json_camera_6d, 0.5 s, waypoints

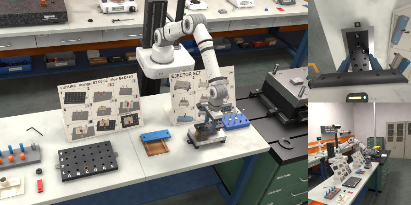R 294 121 1552, -8 78 63, -33 -61 72, 56. Base. Camera 1150, 8 -77 -63
{"arm": {"position": [0.294, 0.121, 1.552], "rotation": [-0.941, 0.151, -0.304, -0.330, -0.612, 0.719], "gripper": 0.056}, "base": [0.000, 0.000, 0.000]}

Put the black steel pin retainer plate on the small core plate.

{"arm": {"position": [0.293, 0.128, 1.559], "rotation": [-0.941, 0.151, -0.304, -0.331, -0.611, 0.719], "gripper": 0.046}, "base": [0.000, 0.000, 0.001]}
